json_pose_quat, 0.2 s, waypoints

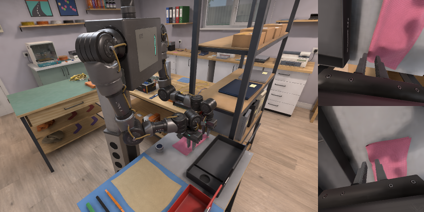R 363 2 44, 3 5 -100, -92 39 0, 22. L 427 152 44, 2 3 -100, -92 39 -1, 22. Base. Camera 463 -688 706, -34 80 -49, 93 37 -4
{"right": {"position": [0.363, 0.002, 0.044], "rotation": [0.025, -0.553, 0.833, 0.014], "gripper": 0.022}, "left": {"position": [0.427, 0.152, 0.044], "rotation": [0.018, -0.552, 0.834, 0.007], "gripper": 0.022}, "base": [0.000, 0.000, 0.000]}

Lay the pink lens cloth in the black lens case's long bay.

{"right": {"position": [0.363, 0.001, 0.028], "rotation": [0.019, -0.553, 0.833, 0.017]}, "left": {"position": [0.429, 0.152, 0.029]}}
